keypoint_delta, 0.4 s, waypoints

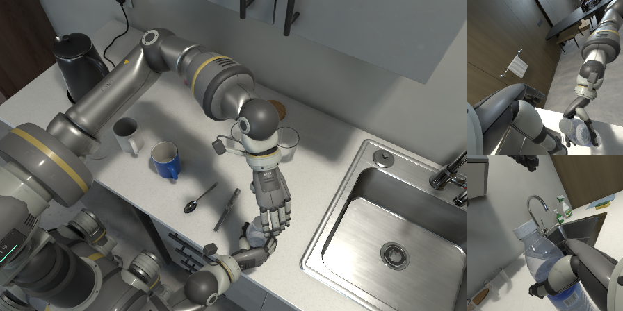R 59 817 315, 18 32 93, 98 -3 -18, 47, tips 13 11 106, 18 78 107, 4 63 106, -10 69 103, -23 71 92. L 56 665 294, 1 100 -1, -25 1 97, 81, tips 13 10 103, 18 -89 104, 3 -89 105, -10 -86 103, -25 -83 89. Camera 951, 0 84 54, 100 0 0

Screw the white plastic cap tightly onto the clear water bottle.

R500500500515500497486502503t500518498i499494501m500491498r500499500l500499500 L500500500500500500500500499t500500500i500500500m500500500r500496499l501495497
